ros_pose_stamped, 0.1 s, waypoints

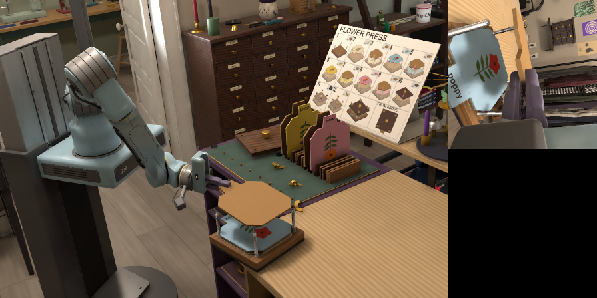R 591 -163 130, 99 -2 -12, 11 -6 99, 4. Base. Camera 1143 -1207 788, -42 80 -42, 90 42 -10
pose: {position: {x: 0.5912, y: -0.1629, z: 0.1297}, orientation: {x: 0.548, y: 0.507, z: 0.479, w: 0.462}}
gripper: {position: 0.0037}
base: {forward: 0.0000, left: 0.0000, turn_left: 0.000}

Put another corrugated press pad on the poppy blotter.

pose: {position: {x: 0.5915, y: -0.1633, z: 0.1111}, orientation: {x: 0.548, y: 0.507, z: 0.479, w: 0.462}}
gripper: {position: 0.0000}
base: {forward: -0.0002, left: -0.0003, turn_left: 0.000}
